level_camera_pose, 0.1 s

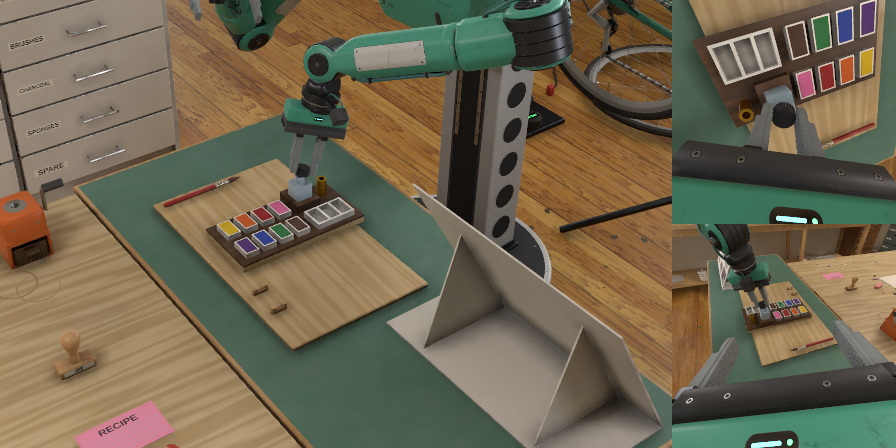R -208 900 1881, 24 31 -92, -93 -19 -31, 110. L -57 1066 1595, -23 96 -15, -95 -25 -17, 25. Camera 1975, 0 60 80, 100 0 0
R448725720524531408407481469110 L486766649477596485405475483025

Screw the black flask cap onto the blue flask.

R448725720524531408407480469110 L485767648478596485404476483016
